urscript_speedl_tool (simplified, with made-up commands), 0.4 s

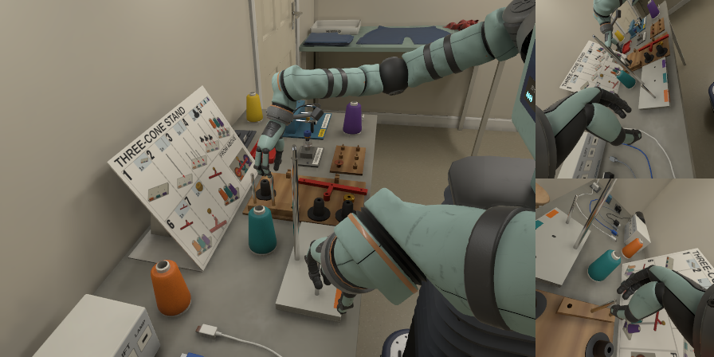R -21 453 716, -1 100 0, -66 -1 -75, 20, tips 13 23 104, 20 55 105, 5 56 105. L 59 386 302, 1 100 0, 41 0 -91, 32, tips 13 -17 105, 20 -62 106, 5 -62 105. Base. Camera 587, -4 55 83, 100 7 0

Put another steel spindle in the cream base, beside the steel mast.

right: speedl(in_tool([0.000, 0.001, 0.112, 0.03, 0.00, 0.01]), a=5)
right: rq_move(192)
right: set_thumb([0.000, 0.000, 0.000])
right: set_index([0.000, 0.000, 0.000])
right: set_middle([0.000, 0.000, 0.000])
left: speedl(in_tool([0.000, 0.000, 0.000, 0.00, 0.00, 0.00]), a=5)
left: rq_move(154)
left: set_thumb([0.000, 0.000, 0.000])
left: set_index([0.000, 0.000, 0.000])
left: set_middle([0.000, 0.000, 0.000])
set_base([0.000, 0.000, 0.000])
